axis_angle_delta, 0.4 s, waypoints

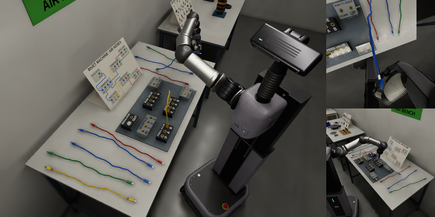R -24 -497 330, 43 78 -46, -54 -19 -82, 2, tips 15 28 90, 15 48 91, 6 38 52, -9 36 47. Base. Camera 808 277 1118, -40 -52 -76, -82 58 4

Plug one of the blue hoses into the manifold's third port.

position: 2.5 -1.6 -0.1; rotation: 0.00 0.00 -1.00 22.0; gripper: 0.0; thumb: 0.2 2.2 -1.4; index: 0.5 -2.2 -1.9; middle: 0.0 0.0 0.0; ring: 0.0 0.0 0.0
base: 0.0 0.0 0.0
